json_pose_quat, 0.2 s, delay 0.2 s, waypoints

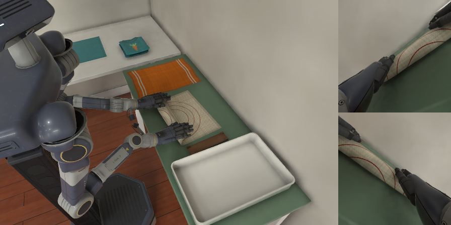R 445 -37 783, 47 4 -88, 88 6 47, 29, tips 54 104 74, 26 143 96, 4 153 102, -17 145 97, -40 122 85. L 429 186 782, 47 2 -88, -88 -7 -47, 27, tips 57 -104 73, 26 -143 97, 5 -150 106, -17 -145 98, -40 -123 85. Base. Camera 221 -670 1681, 21 66 -72, 93 -36 -6
{"right": {"position": [0.445, -0.037, 0.783], "rotation": [0.166, 0.660, 0.710, 0.180], "gripper": 0.029, "thumb": [0.054, 0.104, 0.074], "index": [0.026, 0.143, 0.096], "middle": [0.004, 0.153, 0.102], "ring": [-0.017, 0.145, 0.097], "little": [-0.040, 0.122, 0.085]}, "left": {"position": [0.429, 0.186, 0.782], "rotation": [0.175, -0.710, 0.661, -0.170], "gripper": 0.027, "thumb": [0.057, -0.104, 0.073], "index": [0.026, -0.143, 0.097], "middle": [0.005, -0.150, 0.106], "ring": [-0.017, -0.145, 0.098], "little": [-0.040, -0.123, 0.085]}, "base": [0.000, 0.000, 0.000]}

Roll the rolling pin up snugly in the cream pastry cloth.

{"right": {"position": [0.468, -0.036, 0.781], "rotation": [0.161, 0.661, 0.713, 0.171], "gripper": 0.030, "thumb": [0.055, 0.103, 0.075], "index": [0.026, 0.144, 0.097]}, "left": {"position": [0.451, 0.188, 0.779], "rotation": [0.173, -0.712, 0.661, -0.160], "gripper": 0.029, "thumb": [0.056, -0.102, 0.076], "middle": [0.005, -0.153, 0.101], "ring": [-0.018, -0.145, 0.097], "little": [-0.040, -0.122, 0.085]}}
